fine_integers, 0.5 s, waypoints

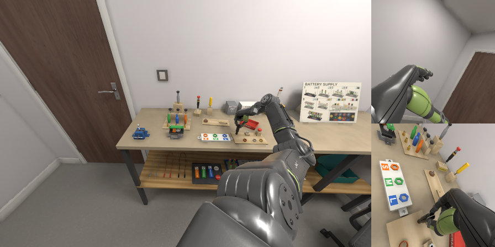R 186 -781 935, 0 0 -100, 97 -24 0, 2, tips 15 35 124, 16 61 125, 6 44 67, -10 41 59, -21 40 54. L 411 271 1335, 78 -61 -16, -61 -68 -41, 96, tips 15 12 123, 21 -106 124, 4 -106 125, -13 -107 122, -28 -104 102. Base. Head -53 35. Camera 72 -72 1393, 49 -65 -57, -80 -60 0
18565,-78088,93462,24755,19332,86,245,1548,3482,12411,1553,6062,12492,635,4392,6690,-966,4054,5891,-2111,4044,5374,41089,27080,133525,19530,-11820,19243,9600,1502,1195,12309,2112,-10564,12424,399,-10618,12530,-1257,-10691,12154,-2816,-10436,10223,0,0,0,-9234,6110

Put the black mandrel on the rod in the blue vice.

23080,-74432,99346,24381,19774,125,0,1649,5135,11857,1852,4460,11897,640,4446,6304,-1061,4189,5579,-2108,4094,5177,41052,27104,133543,19528,-11807,19242,9600,1501,1195,12310,2112,-10563,12425,399,-10616,12531,-1257,-10692,12153,-2816,-10436,10223,-7,13,1,-9213,6110
